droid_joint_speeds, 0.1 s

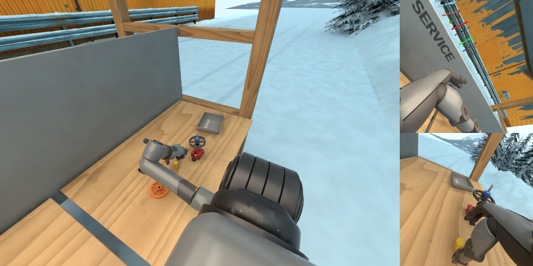R joints 3 13 5 92 -28 -97 107, 460 -488 71, 17 -11 -98, -37 -93 4, 76, tips 17 0 124, 28 93 125, 6 93 125, -13 41 66. L joints 10 61 35 121 98 -59 99, 533 320 628, 31 -95 10, -92 -27 30, 96, tips 17 13 122, 29 -106 123, 6 -107 125, -18 -107 121. Torso joints 782. Base. Head -62 41. Camera 90 -74 706, 36 -67 -65, -88 -47 0

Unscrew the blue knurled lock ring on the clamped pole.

[0.47, -0.08, 0.49, 0.07, -0.11, -0.77, 0.47, 0.14, 0.000, 0.000, 0.000, 0.000, 0.000, 0.000, 0.000, 0.000, 0.000, 0.000, 0.000, 0.000, 0.01, 0.01, 0.00, -0.01, 0.00, 0.00, 0.01, 0.00, 0.000, 0.000, 0.000, 0.000, 0.000, 0.000, 0.000, 0.000, 0.000, 0.000, 0.000, 0.000, -0.005, 0.000, 0.000, 0.00, 0.00, 0.00]
